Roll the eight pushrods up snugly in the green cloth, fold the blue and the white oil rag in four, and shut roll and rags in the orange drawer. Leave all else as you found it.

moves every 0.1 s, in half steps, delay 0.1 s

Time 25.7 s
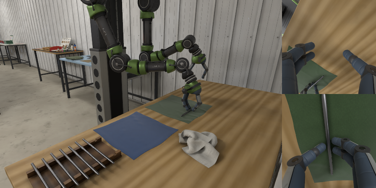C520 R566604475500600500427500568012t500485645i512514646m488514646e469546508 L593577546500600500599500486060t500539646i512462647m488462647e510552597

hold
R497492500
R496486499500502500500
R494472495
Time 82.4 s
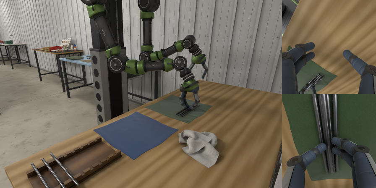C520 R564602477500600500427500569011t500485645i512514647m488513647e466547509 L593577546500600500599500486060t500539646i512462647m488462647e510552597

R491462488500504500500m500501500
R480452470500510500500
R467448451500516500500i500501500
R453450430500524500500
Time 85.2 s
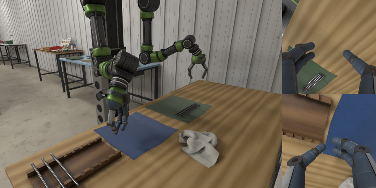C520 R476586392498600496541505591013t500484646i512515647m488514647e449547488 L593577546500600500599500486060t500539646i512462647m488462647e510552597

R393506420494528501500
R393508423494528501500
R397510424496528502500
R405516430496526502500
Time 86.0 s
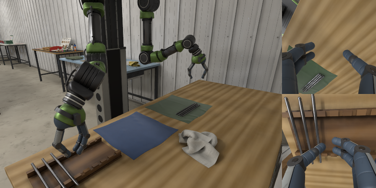C520 R444591368494600494565508575013t500484646i512515647m488514647e444540470 L593577546500600500599500486060t500539646i512462647m488462647e510552597

R473520480498506503500
R484510491
R492504497
hold
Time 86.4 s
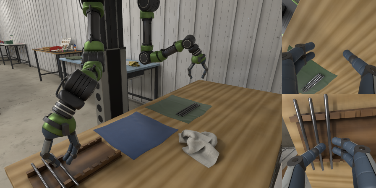C520 R438595364493599493568510572013t500484646i512515647m488514647e443538466 L593577546500600500599500486060t500539646i512462647m488462647e510552597

hold
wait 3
R502498504
hold
R502496504
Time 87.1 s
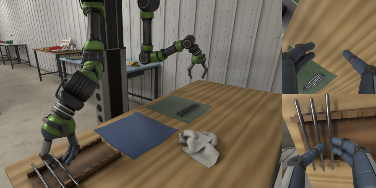C520 R438596363492599493568511572013t500484646i512515647m488514647e443538466 L593577546500600500599500486060t500539646i512462647m488462647e510552597

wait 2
R500498503
hold
R500500503
R500504503
R499512504
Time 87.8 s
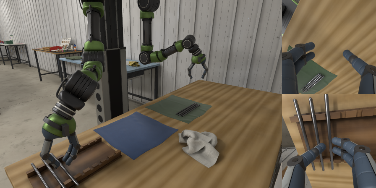C520 R438596364492599493568511572013t500484646i512515647m488514647e443538466 L593577546500600500599500486060t500539646i512462647m488462647e510552597

R499520504498500499500
R499524504
R498522503
R498514503
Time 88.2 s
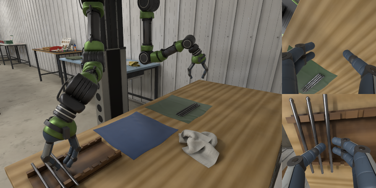C520 R438598364493599492568511572013t500484646i512515647m488514647e443538466 L593577546500600500599500486060t500539646i512462647m488462647e510552597

hold
hold
R500500503
hold
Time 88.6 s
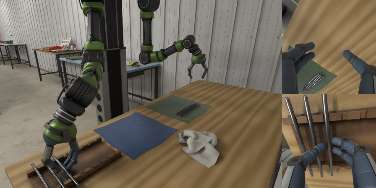C520 R438601364493599492568511572013t500484646i512515647m488514647e443538466 L593577546500600500599500486060t500539646i512462647m488462647e510552597

hold
Rt500505500i500495500m500495500
Ri500494500m500494500
Rt500505500
Rt500503500i500494500m500494500
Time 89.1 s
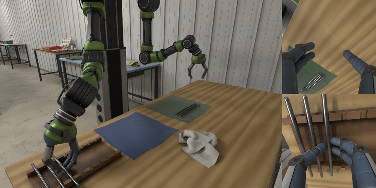C520 R438601364493599492568511572007t500487646i512512647m488511647e443538467 L593577546500600500599500486060t500539646i512462647m488462647e510552597

Rt500504498i500497498m500497498
Rt500509496i500494497m500494497
Rt500514493i500491495m500491495
Ri500490496m500490496
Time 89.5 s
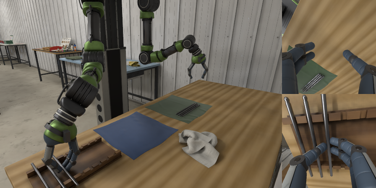C520 R438601364493599492568511572004t500488646i512510647m488510647e443538467 L593577546500600500599500486060t500539646i512462647m488462647e510552597

hold
Ri500490496m500489496
hold
Rm500489495
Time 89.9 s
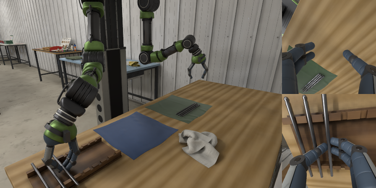C520 R438601364493599492568511572003t500490645i512510647m488510647e443538467 L593577546500600500599500486060t500539646i512462647m488462647e510552597

hold
hold
R499492502
R500486503
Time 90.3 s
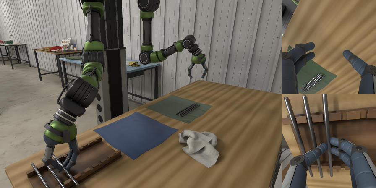C520 R438601364493599492568511572003t500490645i512510647m488509647e443538467 L593577546500600500599500486060t500539646i512462647m488462647e510552597

R502476504
R507468508501498498500
R517456518501494498500
R530446527504490498500
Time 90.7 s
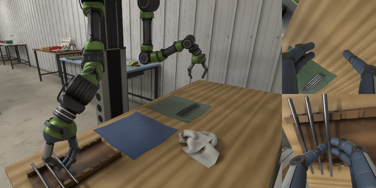C520 R439598364493599492568511572003t500490645i512510647m488509647e443538467 L593577546500600500599500486060t500539646i512462647m488462647e510552597

R551442543504484498500
R568444556505478496500
R585456571505474496500
R594468578504472498500
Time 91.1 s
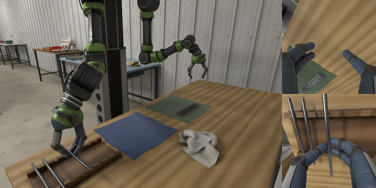C520 R445590369495600493563508577003t500490645i512510647m488509647e444541472 L593577546500600500599500486060t500539646i512462647m488462647e510552597

R601478582504470498500
R602484584504470498500
R602488584504470498500
R604488585503470500500
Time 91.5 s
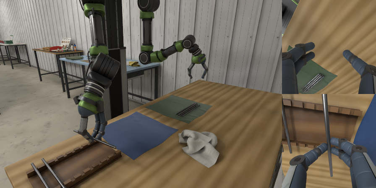C520 R459586380497600495551506586003t500490645i512510647m488509647e447545482 L593577546500600500599500486060t500539646i512462647m488462647e510552597

R604490585503470500500t500511495i500489495
R604490585504470498500
R604490585504470498500
R605488583504470498500
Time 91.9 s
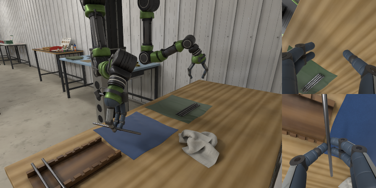C520 R478584395497600496534505594003t500490645i512510647m488509647e449548490 L593577546500600500599500486060t500539646i512462647m488462647e510552597

R604490585504470498500
R603488582504470498500
R602488584504470498500
R602490584503470500500
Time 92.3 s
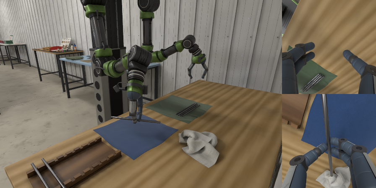C520 R495583408499600497518503598003t500490645i512510647m488509647e451549496 L593577546500600500599500486060t500539646i512462647m488462647e510552597

R604490585503470500500
R604490585504470498500
R602492584504468498500
R601496585506466499500
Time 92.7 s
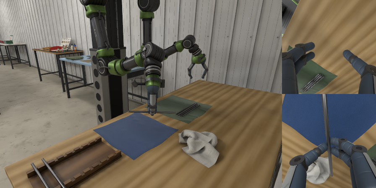C520 R512581422499600498502502600003t500490645i512510647m488509647e454549499 L593577546500600500599500486060t500539646i512462647m488462647e510552597

R597502587509464502500
R593508589512462504500
R590514590516462505500
R586518592520460507500
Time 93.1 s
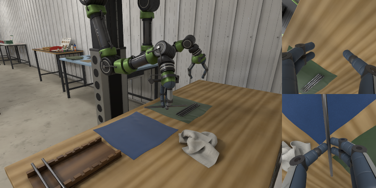C520 R528581435498600502482497598003t500490645i512510647m488509647e458548500 L593577546500600500599500486060t500539646i512462647m488462647e510552597

R586520592521458508500
R585520593521458508500
R586522592520458507500
R585522593520458507500
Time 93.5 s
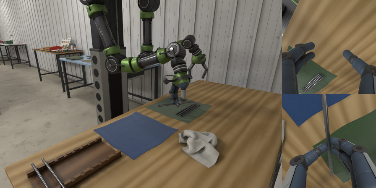C520 R543585450491599512461486591003t500490645i512510647m488509647e466546500 L593577546500600500599500486060t500539646i512462647m488462647e510552597

R585524591518458509500
R580526587517460508500
R570530577515464506500
R558536566512470504500
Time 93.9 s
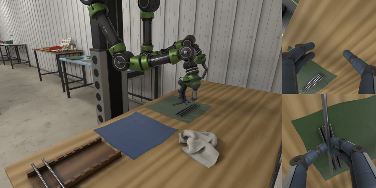C520 R556589465483597519442474577003t500490645i512510647m488509647e476542500 L593577546500600500599500486060t500539646i512462647m488462647e510552597

R543540549507478500500
R531542536503486500500
R518538523501492498500
R508532513
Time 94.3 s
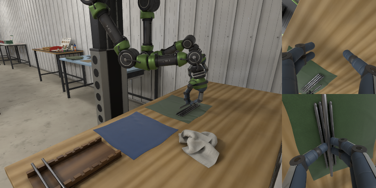C520 R565595474478595521432469567003t500490645i512510647m488509647e483539501 L593577546500600500599500486060t500539646i512462647m488462647e510552597

R502522507501498498500
R500514503
hold
hold
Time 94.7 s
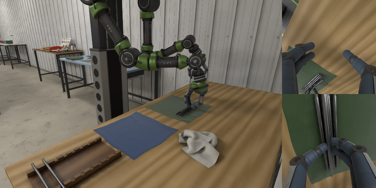C520 R566600476478595521431469565003t500490645i512510647m488509647e484538501 L593577546500600500599500486060t500539646i512462647m488462647e510552597

hold
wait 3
R497498498
R495498496t500510496m500489495
hold
